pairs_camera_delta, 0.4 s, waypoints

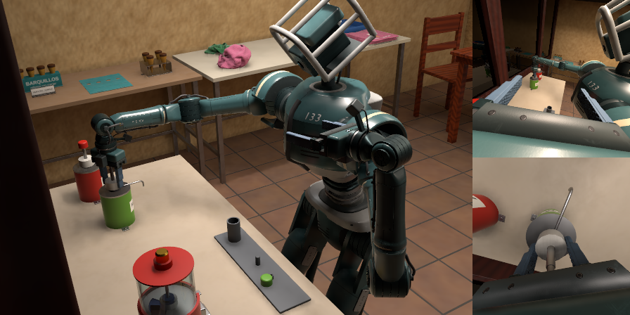R -415 82 1674, 5 90 44, 88 17 -45, 53. L 165 -59 1117, -66 -24 71, 75 -26 61, 110. Base. Camera 1751, -5 -89 -44

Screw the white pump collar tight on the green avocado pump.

R: position x=-1 y=-1 z=+2 rotation rx=+0.8 ry=+14.0 rz=+6.9 grip=-6 | L: position x=-1 y=+0 z=+0 | base forward=+0 left=+0 turn_left=+0.0
